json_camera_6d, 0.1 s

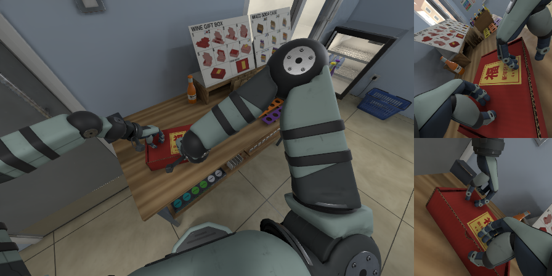R -100 63 568, -10 56 82, -43 -77 47, 30, tips 13 18 105, 18 61 105, 3 60 104, -10 61 102. L -211 23 594, 7 65 76, -48 69 -54, 20, tips 13 -23 104, 20 -55 105, 5 -56 105, -8 -34 55. Base. Camera 1367, 0 -62 -78
{"right": {"position": [-0.100, 0.063, 0.568], "rotation": [-0.895, 0.309, -0.321, -0.434, -0.767, 0.472], "gripper": 0.030, "thumb": [0.013, 0.018, 0.105], "index": [0.018, 0.061, 0.105], "middle": [0.003, 0.060, 0.104], "ring": [-0.010, 0.061, 0.102]}, "left": {"position": [-0.211, 0.023, 0.594], "rotation": [0.873, 0.324, -0.364, -0.482, 0.686, -0.545], "gripper": 0.020, "thumb": [0.013, -0.023, 0.104], "index": [0.020, -0.055, 0.105], "middle": [0.005, -0.056, 0.105], "ring": [-0.008, -0.034, 0.055]}, "base": [0.000, 0.000, 0.000]}

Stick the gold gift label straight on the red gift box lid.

{"right": {"position": [-0.099, 0.067, 0.575], "rotation": [-0.896, 0.308, -0.320, -0.435, -0.758, 0.486], "gripper": 0.034, "thumb": [0.013, 0.019, 0.105], "index": [0.018, 0.058, 0.105], "middle": [0.003, 0.069, 0.108], "ring": [-0.010, 0.060, 0.102]}, "left": {"position": [-0.212, 0.030, 0.601], "rotation": [0.873, 0.317, -0.370, -0.482, 0.675, -0.559], "gripper": 0.028, "thumb": [0.013, -0.023, 0.104], "index": [0.019, -0.055, 0.105], "middle": [0.006, -0.071, 0.110], "ring": [-0.008, -0.034, 0.055]}, "base": [0.000, 0.000, 0.000]}
